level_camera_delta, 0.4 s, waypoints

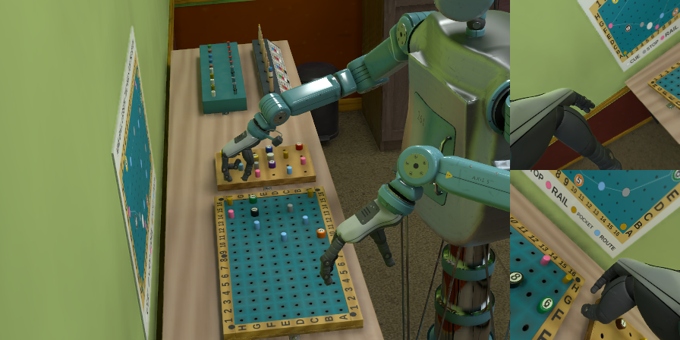R -122 1115 1861, -5 100 0, -100 -6 -6, 14, tips 15 26 124, 15 67 126, 7 43 74. L 127 861 1104, 0 100 0, 97 0 25, 96, tips 15 12 123, 21 -106 124, 4 -106 125. Base. Camera 1189, -3 51 86, 100 6 0

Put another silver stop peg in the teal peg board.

R464510573500498501499t500499500i500500500m500500500 L500500500 B500500500
